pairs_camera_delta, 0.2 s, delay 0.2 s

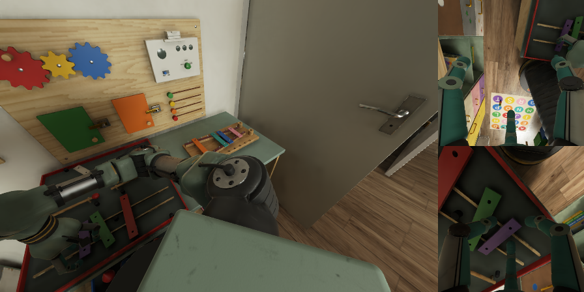R -421 315 448, -1 75 66, -63 51 -58, 55, tips 0 -36 147, 31 18 147, -31 18 147. L -564 259 162, 0 75 66, 27 -64 72, 142, tips 0 82 147, 71 -41 147, -71 -41 147. Base. Head -75 41. Camera 578, 0 -75 -66

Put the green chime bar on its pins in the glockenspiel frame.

R: position x=+17 y=-49 z=+15 rotation rx=+0.0 ry=+4.4 rz=+3.9 grip=+1 thumb thumb_x=+0 thumb_y=+0 thumb_z=+0 index index_x=+0 index_y=+0 index_z=+0 middle middle_x=+1 middle_y=+0 middle_z=+0 | L: position x=+0 y=+0 z=+0 rotation rx=+0.0 ry=+0.0 rz=+0.1 | base forward=+0 left=+0 turn_left=+0.0 | head pan=+0.1 tilt=+0.0
